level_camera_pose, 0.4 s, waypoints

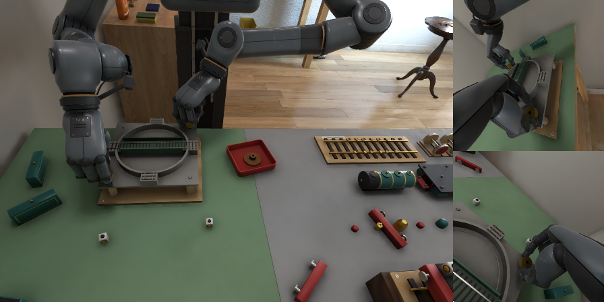R -217 433 339, 0 100 1, 20 0 -98, 8, tips 16 29 123, 25 64 124, 6 44 72, -13 40 64. L -61 431 526, 0 100 -1, 70 1 72, 8, tips 16 -28 123, 25 -62 125, 6 -45 63, -14 -42 57. Base. Camera 510, 6 71 70, 100 -9 0
R446608335500600501520500402008t500500500i500500500m500500500r500500500 L485608381500600499570501572008t500500500i500500500m500500500r500500500 B500500500

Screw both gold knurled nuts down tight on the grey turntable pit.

R445608335500600501447500415000t503513497i499487496m500500495r500500495 L485608381501600499570501572000t503486496i499515495
